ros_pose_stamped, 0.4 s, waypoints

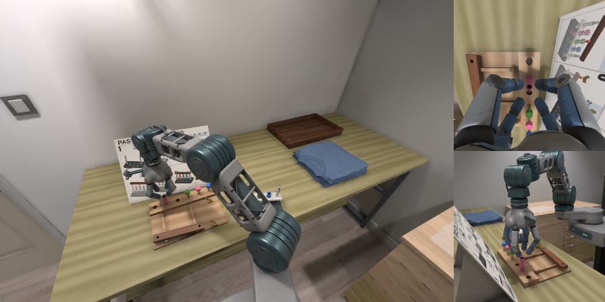R 601 235 110, 0 0 -100, 76 -65 0, 36, tips 0 -27 157, 28 0 157, 0 28 158, -28 0 157. Base. Camera 22 137 725, 75 -24 -61, -31 -95 0
pose: {position: {x: 0.6007, y: 0.2348, z: 0.1103}, orientation: {x: -0.908, y: -0.418, z: 0.001, w: 0.002}}
gripper: {position: 0.0365}
thumb: {thumb_x: 0.0000, thumb_y: -0.0274, thumb_z: 0.1572}
index: {index_x: 0.0278, index_y: 0.0000, index_z: 0.1569}
middle: {middle_x: 0.0000, middle_y: 0.0281, middle_z: 0.1575}
ring: {ring_x: -0.0279, ring_y: 0.0000, ring_z: 0.1572}
base: {forward: 0.0000, left: 0.0000, turn_left: 0.000}

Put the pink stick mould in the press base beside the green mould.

pose: {position: {x: 0.6007, y: 0.2342, z: 0.0759}, orientation: {x: -0.908, y: -0.418, z: 0.001, w: 0.002}}
gripper: {position: 0.0364}
thumb: {thumb_x: 0.0000, thumb_y: -0.0273, thumb_z: 0.1572}
index: {index_x: 0.0281, index_y: 0.0000, index_z: 0.1572}
middle: {middle_x: 0.0000, middle_y: 0.0280, middle_z: 0.1575}
ring: {ring_x: -0.0278, ring_y: 0.0000, ring_z: 0.1573}
base: {forward: 0.0002, left: 0.0000, turn_left: 0.000}
